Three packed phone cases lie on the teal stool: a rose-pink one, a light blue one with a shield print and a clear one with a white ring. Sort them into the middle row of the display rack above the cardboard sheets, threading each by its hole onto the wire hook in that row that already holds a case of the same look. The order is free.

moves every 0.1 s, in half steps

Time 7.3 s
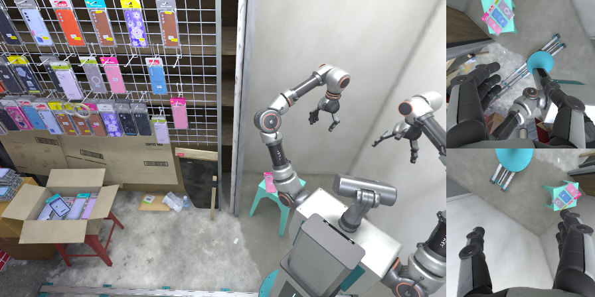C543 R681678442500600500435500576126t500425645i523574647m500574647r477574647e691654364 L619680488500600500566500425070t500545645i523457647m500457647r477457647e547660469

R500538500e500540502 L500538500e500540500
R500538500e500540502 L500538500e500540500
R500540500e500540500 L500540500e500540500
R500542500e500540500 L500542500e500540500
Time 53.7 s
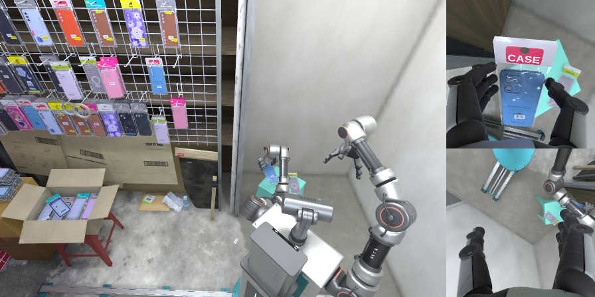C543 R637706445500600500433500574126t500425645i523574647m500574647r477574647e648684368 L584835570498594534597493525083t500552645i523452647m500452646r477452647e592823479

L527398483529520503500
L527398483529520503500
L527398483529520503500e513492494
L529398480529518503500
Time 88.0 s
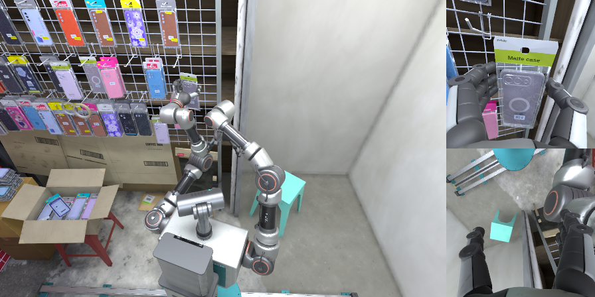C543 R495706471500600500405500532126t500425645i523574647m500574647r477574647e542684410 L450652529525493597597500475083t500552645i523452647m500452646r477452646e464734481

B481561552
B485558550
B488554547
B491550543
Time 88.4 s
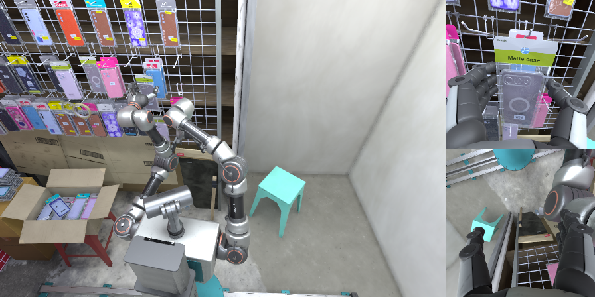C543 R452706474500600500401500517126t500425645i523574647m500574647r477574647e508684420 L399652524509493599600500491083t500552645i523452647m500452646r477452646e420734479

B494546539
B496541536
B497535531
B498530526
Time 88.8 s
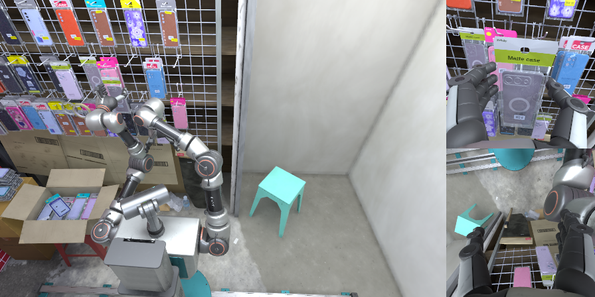C543 R422706475500600500400500506126t500425645i523574647m500574647r477574647e484684428 L363652518498493600600500502083t500552645i523452647m500452646r477452646e390734476

B499524521
B500518516
B500512511
B500506506
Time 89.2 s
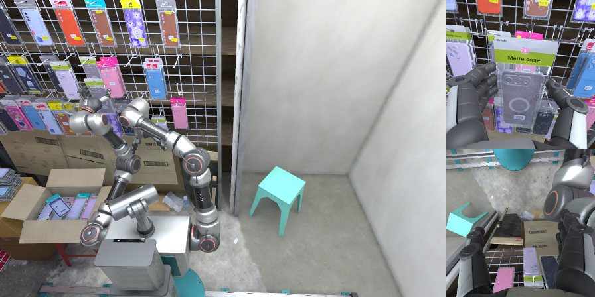C543 R408706475500600500400500500126t500425645i523574647m500574647r477574647e472684431 L347652515493493600600500507083t500552645i523452647m500452646r477452646e376734474

hold
hold
hold
hold
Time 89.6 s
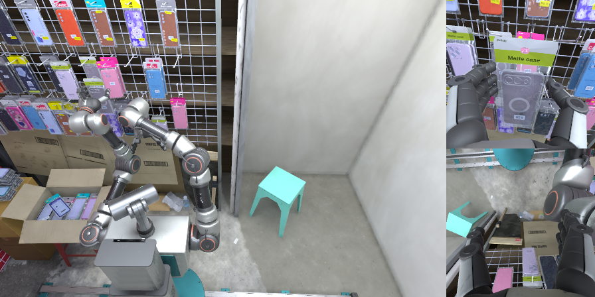C543 R408706475500600500400500500126t500425645i523574647m500574647r477574647e472684431 L347652515493493599600500507083t500552645i523452647m500452646r477452646e375734474

L496500501
L485500507
L468500516498502500500
L448502526494504499500
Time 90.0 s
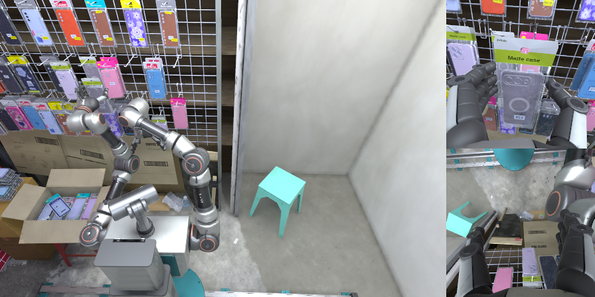C543 R408706475500600500400500500126t500425645i523574647m500574647r477574647e472684431 L345652516493493600600500507083t500552645i523452647m500452646r477452646e373734474

L431502531494504499500
L427502532494504501500
L432502531496504501500
L450500526498502498500
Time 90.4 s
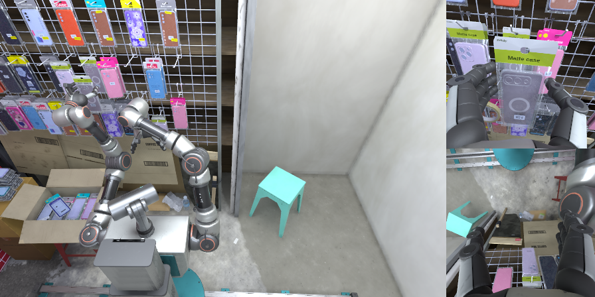C543 R408706475500600500400500500126t500425645i523574647m500574647r477574647e472684431 L328652524497499600600500503083t500552645i523452647m500452646r477452646e363730475

L466500516498502498500
L483500507
hold
hold
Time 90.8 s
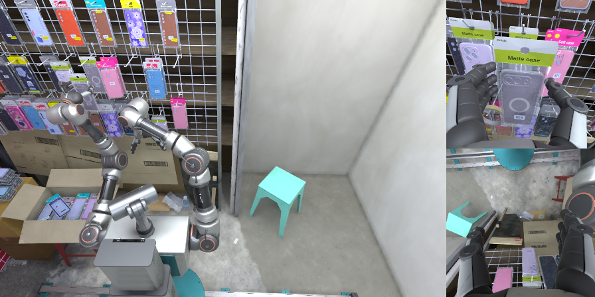C543 R408706475500600500400500500126t500425645i523574647m500574647r477574647e472684431 L324652526498500600600500502083t500552645i523452647m500452646r477452646e360729475

hold
hold
L506486511
L510472521
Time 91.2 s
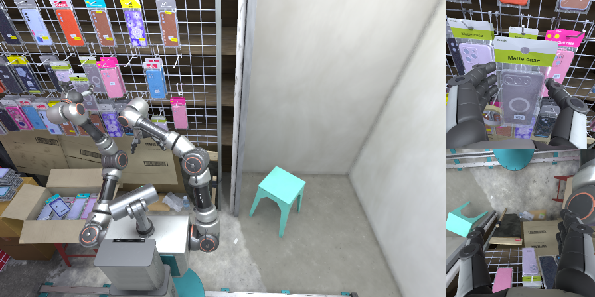C543 R408706475500600500400500500126t500425645i523574647m500574647r477574647e472684431 L324651527497500600600500503083t500552645i523452647m500452646r477452646e360728474

L511468524500498502500
L508472523
L506484521500500500500
L502494520
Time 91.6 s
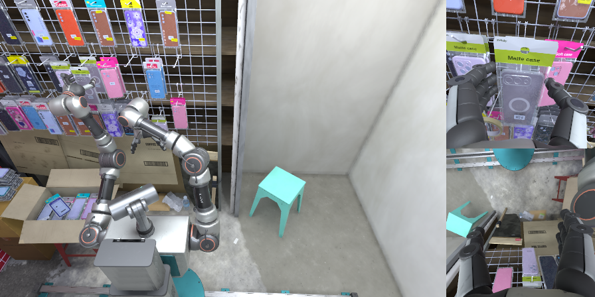C543 R408706475500600500400500500126t500425645i523574647m500574647r477574647e472684431 L326646532497500600600500503083t500552645i523452647m500452646r477452646e359724472

L500500520
L501504518
L501506518
L501506518
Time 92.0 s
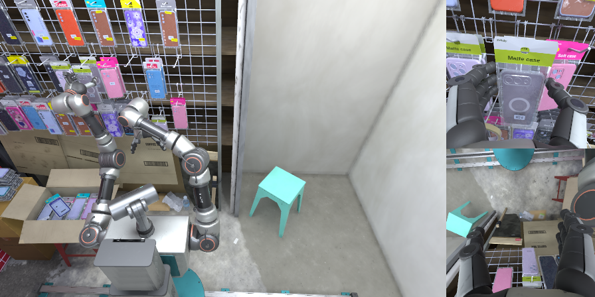C543 R408706475500600500400500500126t500425645i523574647m500574647r477574647e472684431 L326646536497500600600500503083t500552645i523452647m500452646r477452646e358724473

L499508518
L499508518
L500508520
L500506522t500485500i500508500m500509500r500509500
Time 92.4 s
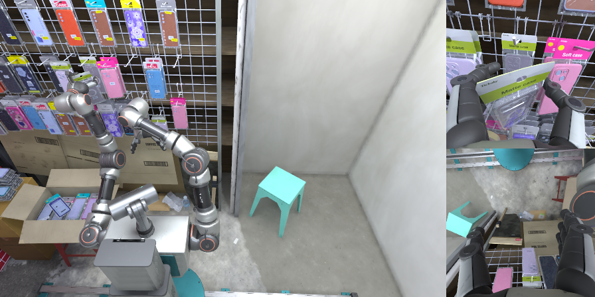C543 R408706475500600500400500500126t500425645i523574647m500574647r477574647e472684431 L326648540497500600600500503067t500543645i523459647m500458646r477458646e358726473

L501502514t500488499i500508500m500509500r500509500
Lt500489498i500509499m500510499r500510499
L500500500t500501500i500501500m500501500r500501500
Lt500498500i500503500m500503500r500503500
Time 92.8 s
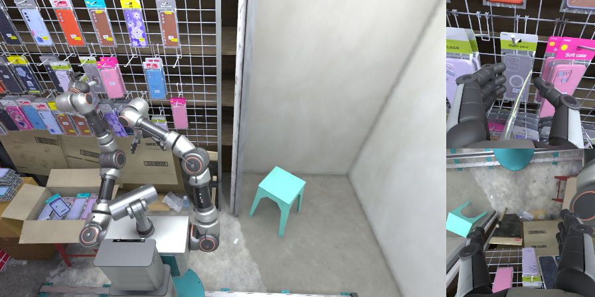C543 R408706474500600500400500500126t500425645i523574647m500574647r477574647e472684431 L326648542497500600600500503047t500532644i523467646m500467646r477467646e358726473

Lt500497501i500504501m500504501r500504501
Li500505500m500505500r500505500
Li500505500m500505500r500505500
Lt500496500i500505500m500505500r500505500
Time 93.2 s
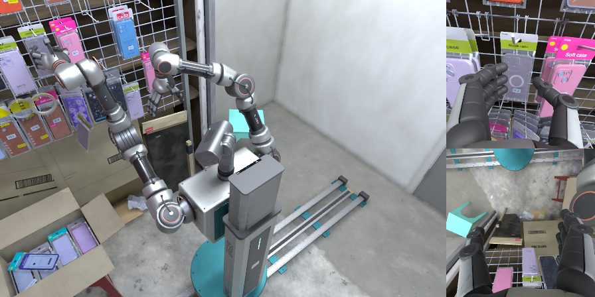C543 R446688522500600500422500438126t500425645i523574647m500574647r477574647e523667527 L340630524435500576576500565042t500530645i523470647m500470646r477470646e408708490

Lt500495500i500505500m500505500r500505500
Lt500495500i500505500m500505500r500505500
Lt500495500i500505500m500505500r500505500
Lt500495500i500505500m500505500r500505500
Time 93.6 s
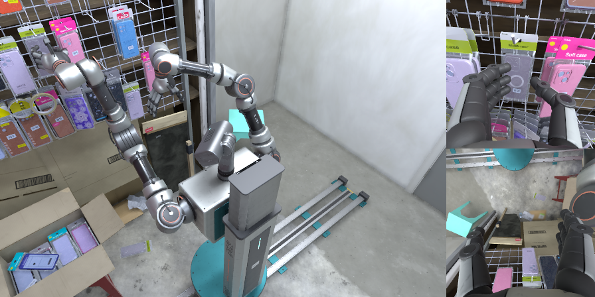C543 R446688522500600500422500438126t500425645i523574647m500574647r477574647e523667527 L340630524435500576576500565031t500525645i523476647m500476646r477476646e408708490

Lt500495500i500505500m500505500r500505500
Lt500495500i500505500m500505500r500505500
Lt500495500i500505500m500505500r500505500
Lt500496500i500505500m500505500r500505500
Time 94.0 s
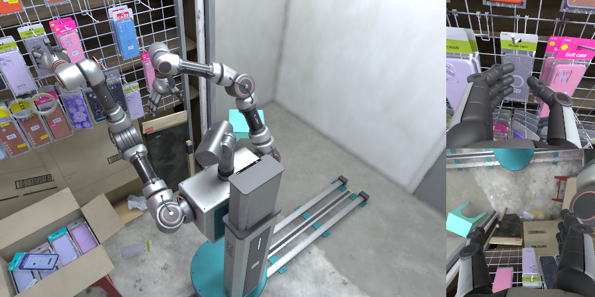C543 R446688522500600500422500438126t500425645i523574647m500574647r477574647e523667527 L340630524435500576576500565020t500520645i523482647m500482646r477482646e408708490

Lt500496500i500505500m500505500r500505500
Lt500496500i500505500m500505500r500505500
Lt500496500i500505500m500505500r500505500
Lt500496500i500505500m500505500r500505500
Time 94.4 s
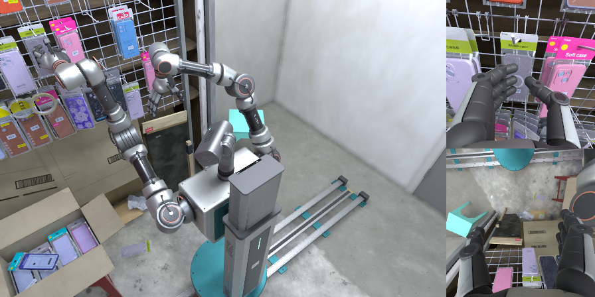C543 R446688522500600500422500438126t500425645i523574647m500574647r477574647e523667527 L340630524435500576576500565012t500516645i523486647m500486646r477486646e408708490

Lt500496500i500505500m500505500r500505500
Lt500496500i500505500m500505500r500505500
Lt500496500i500505500m500505500r500505500
Lt500496500i500505500m500505500r500505500
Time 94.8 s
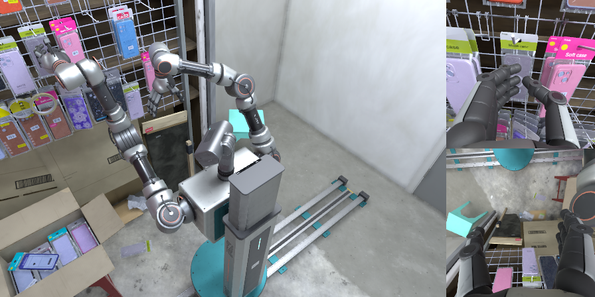C543 R446688522500600500422500438126t500425645i523574647m500574647r477574647e523667527 L340630524435500576576500565002t500512645i523492647m500492647r477492647e408708490

Lt500496500
Lt500495500
Lt500496499i500502499m500503499r500502499
Lt500496498i500502499m500504498r500502499
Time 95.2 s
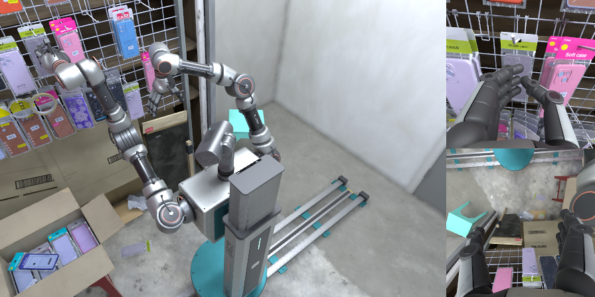C543 R446688522500600500422500438126t500425645i523574647m500574647r477574647e523667527 L340630524435500576576500565000t500509645i523496647m500494647r477496647e408708490

hold
hold
Lt500497499m500504499
hold
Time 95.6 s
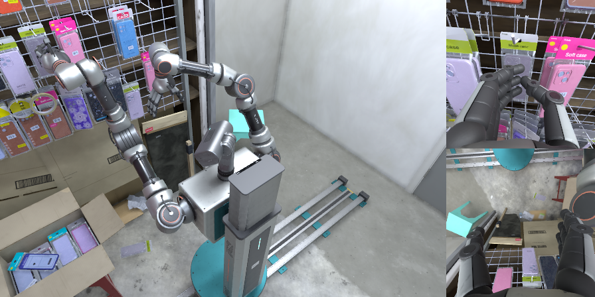C543 R446688522500600500422500438126t500425645i523574647m500574647r477574647e523667527 L340630524435500576576500565000t500508645i523497646m500494647r477497646e408708490

hold
hold
hold
hold
